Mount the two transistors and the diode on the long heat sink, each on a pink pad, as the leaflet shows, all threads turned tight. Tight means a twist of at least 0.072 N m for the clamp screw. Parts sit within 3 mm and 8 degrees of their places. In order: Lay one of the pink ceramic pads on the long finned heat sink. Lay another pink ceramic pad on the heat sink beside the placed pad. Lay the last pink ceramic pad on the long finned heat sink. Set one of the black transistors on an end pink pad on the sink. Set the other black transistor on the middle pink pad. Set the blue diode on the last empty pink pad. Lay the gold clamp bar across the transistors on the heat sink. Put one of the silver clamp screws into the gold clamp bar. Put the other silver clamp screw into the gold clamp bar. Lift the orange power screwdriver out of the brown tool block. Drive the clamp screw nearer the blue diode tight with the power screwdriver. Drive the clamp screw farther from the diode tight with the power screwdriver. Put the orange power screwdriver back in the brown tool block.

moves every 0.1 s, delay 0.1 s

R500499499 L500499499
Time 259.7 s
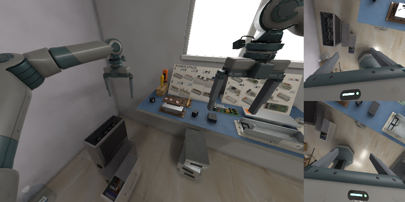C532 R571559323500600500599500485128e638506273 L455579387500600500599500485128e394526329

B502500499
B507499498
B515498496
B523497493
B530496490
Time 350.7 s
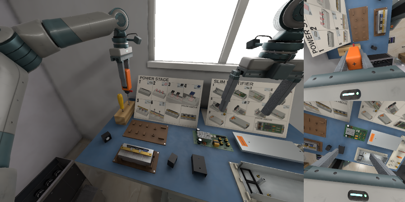C532 R581558322500600500599500485128e644510267 L469556374499600502478501403042e403510326

L530511407e490490488
L530511408e497486489
L530511408e504484491
L528513413e510487496
L525515421e514491501
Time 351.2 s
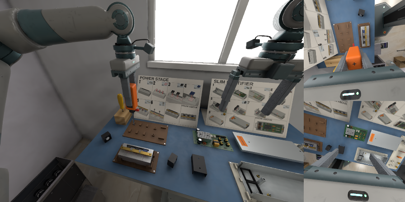C532 R581558322500600500599500485128e644510268 L482562334499600501478501403042e399503320

L520519437
L514523456
L507522474
L503515487
hold
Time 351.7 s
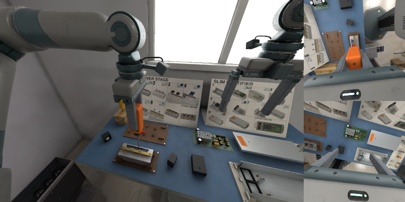C532 R581558322500600500599500485128e644510268 L488570317500600500478500403042e403502321

hold
hold
hold
L500501499
L501503499
L501505499
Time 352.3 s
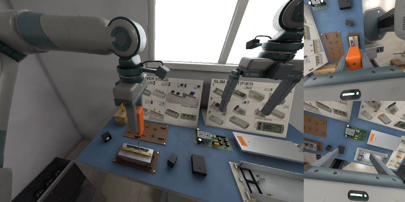C532 R581558322500600500599500485128e644510268 L488572316500600500478500403042e404503322

L501506499
L500506499
L499505499
L499505499
L499505499
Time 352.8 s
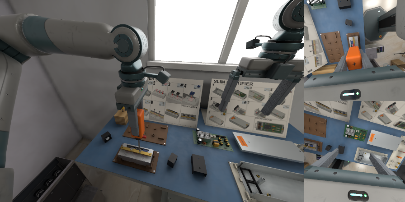C532 R581558322500600500599500485128e644510268 L489574316500600500478500403042e404504323

L499506499
hold
L499507499
hold
hold
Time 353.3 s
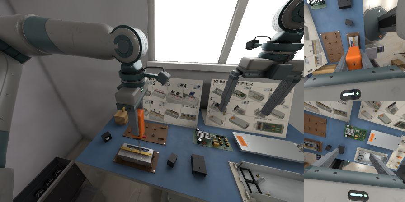C532 R581559322500600500599500485128e644510268 L489574316499600501478500403042e405504323

L499507499
hold
hold
hold
L499507499
